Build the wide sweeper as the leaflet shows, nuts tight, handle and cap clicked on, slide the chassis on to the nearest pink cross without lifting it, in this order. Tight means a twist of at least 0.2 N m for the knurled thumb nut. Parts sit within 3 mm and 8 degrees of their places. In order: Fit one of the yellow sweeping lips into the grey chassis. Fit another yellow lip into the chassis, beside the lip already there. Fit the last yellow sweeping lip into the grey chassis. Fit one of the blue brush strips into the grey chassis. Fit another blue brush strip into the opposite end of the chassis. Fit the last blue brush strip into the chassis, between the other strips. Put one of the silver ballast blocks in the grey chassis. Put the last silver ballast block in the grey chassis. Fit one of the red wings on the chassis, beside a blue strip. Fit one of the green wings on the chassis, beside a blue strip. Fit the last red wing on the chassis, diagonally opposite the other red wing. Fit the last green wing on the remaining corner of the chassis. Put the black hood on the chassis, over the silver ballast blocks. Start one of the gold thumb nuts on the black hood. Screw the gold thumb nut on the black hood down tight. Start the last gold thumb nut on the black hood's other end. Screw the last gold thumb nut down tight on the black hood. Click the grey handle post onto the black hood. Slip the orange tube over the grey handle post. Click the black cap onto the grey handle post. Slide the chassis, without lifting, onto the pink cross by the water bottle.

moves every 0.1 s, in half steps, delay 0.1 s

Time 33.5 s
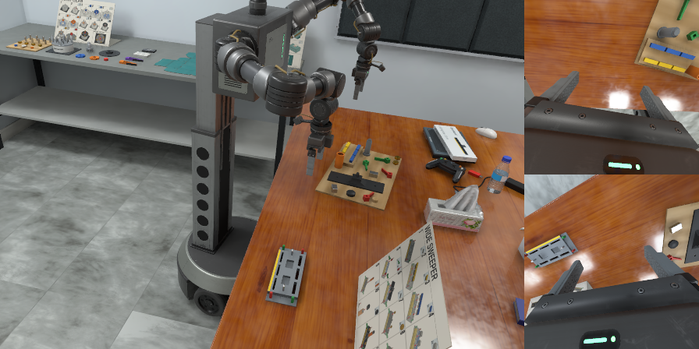C532 R555688565500600500538500593110e520607518 L626689742500600500462500408110e599574776

hold
E509497
E531491
E562482
E595472
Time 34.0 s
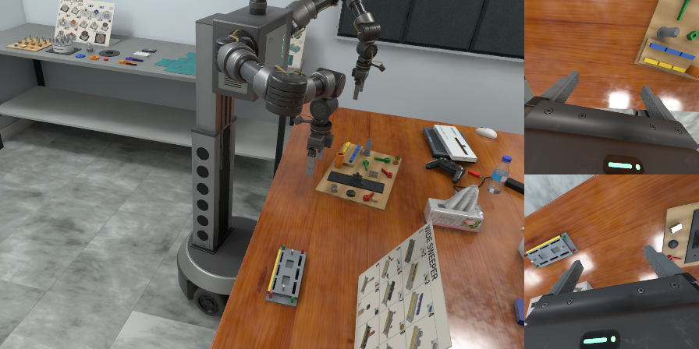C532 R555688565500600500538500593110e520607518 L626689742500600500462500408110e599574776

E622464
E640459
E645458
E639460
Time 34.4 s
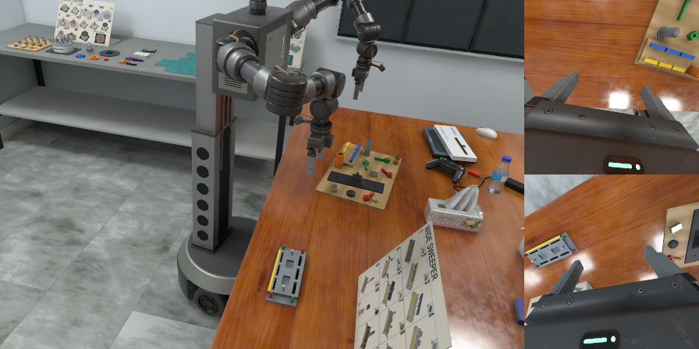C532 R555688565500600500538500593110e520607518 L626689742500600500462500408110e599574776

E620465
E590473
E553484
hold
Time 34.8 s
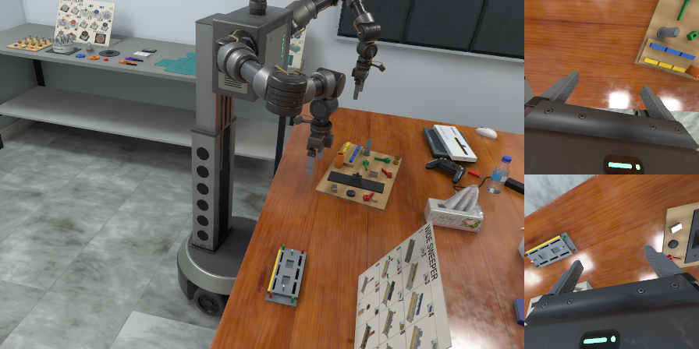C532 R555688565500600500538500593110e520607518 L626689742500600500462500408110e599574776

hold
hold
hold
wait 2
L500486500
